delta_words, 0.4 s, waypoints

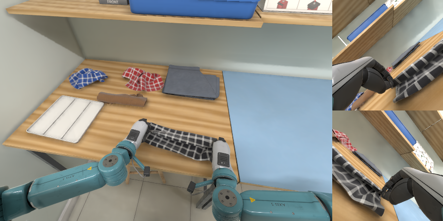R 181 514 262, 15 80 58, 20 -60 77, 0, tips 15 41 123, 21 56 125, 4 54 124. L -78 513 342, 17 79 59, -21 61 -76, 0, tips 15 -43 123, 20 -56 125, 4 -54 124. Base. Head 9 49. Camera 1332, 0 75 66, 100 0 0

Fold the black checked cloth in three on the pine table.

R right 0 open 14t500490502i500506500m500508501 L right 0 open 15t500512502i501494500m500491501 B500500500
